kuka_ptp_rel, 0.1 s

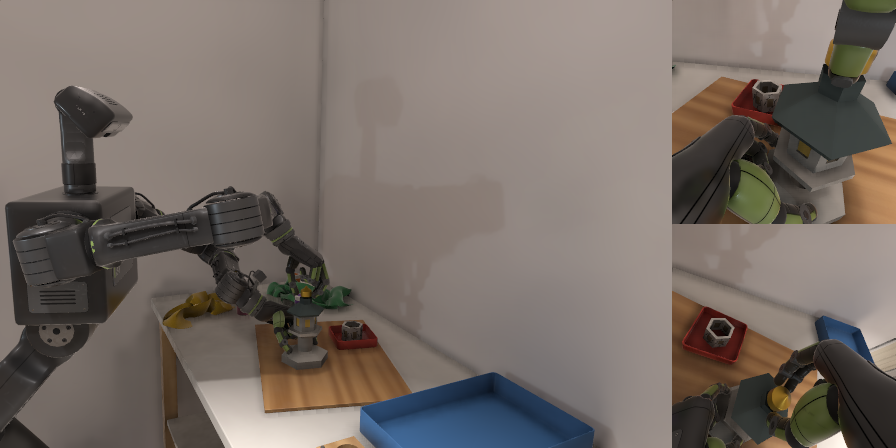R joints 102 9 -97 94 -113 86 -84, 501 39 185, -3 2 -100, 99 -16 -3, 30, tips 14 24 124, 24 69 125, 6 69 125, -10 41 62, -22 40 56. L joints 57 38 -88 118 5 -76 141, 492 58 39, 40 -55 -74, -81 -58 -1, 46, tips 23 -5 124, 18 -89 126, 6 -44 73, -10 -41 65, -22 -39 58. Torso joints 385. Base. Camera 394 -1138 569, 15 97 -18, 99 -14 3

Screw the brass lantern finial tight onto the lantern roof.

R: PTP_REL {A1 -0.89, A2 3.30, A3 0.85, A4 1.01, A5 1.49, A6 -6.90, A7 -12.37}
R: GRIP(28.0)
R: SET_index({index_x 0.1, index_y -2.1, index_z 0.0})
R: SET_middle({middle_x 0.0, middle_y -2.4, middle_z 0.0})
R: SET_ring({ring_x 0.1, ring_y 0.1, ring_z 3.4})
R: SET_little({little_x 0.9, little_y -1.0, little_z 2.5})
L: GRIP(43.5)
